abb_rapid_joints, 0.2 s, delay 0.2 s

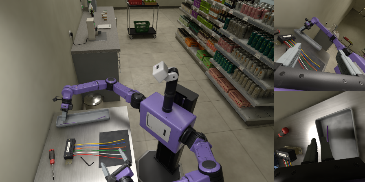R joints 98 91 90 81 85 85 3, 515 -571 65, 49 26 -83, -50 -70 -51, 14. L joints 129 35 50 83 56 -84 129, 513 30 271, -26 -96 -7, -89 21 40, 94. Torso joints 621. Base. Camera 741 411 1044, -55 -55 -63, -71 70 2
T_ROB_R: MoveAbsJ [98.5,91.4,90.2,81.4,84.6,85.4,2.5], vmax, fine, tool0;
T_ROB_R: g_MoveTo 13.7;
T_ROB_L: MoveAbsJ [128.6,35.5,49.8,83.4,55.8,-83.7,128.6], vmax, fine, tool0;
T_ROB_L: g_MoveTo 94.0;
Set_torso [621.2];
Set_base [0.0,0.0,0.0];

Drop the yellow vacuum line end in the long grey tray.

T_ROB_R: MoveAbsJ [102.2,89.8,91.8,94.1,79.1,90.6,16.0], vmax, fine, tool0;
